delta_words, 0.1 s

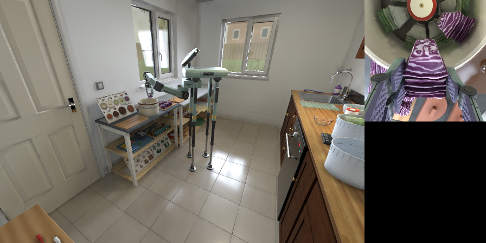R -410 466 1896, 3 100 9, -98 1 22, 52. Base. Camera 1467, 0 41 91, 100 1 0

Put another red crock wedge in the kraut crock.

R left 9 up 1 near 13 ccw 7 tipleft 1 close 12 B500500500
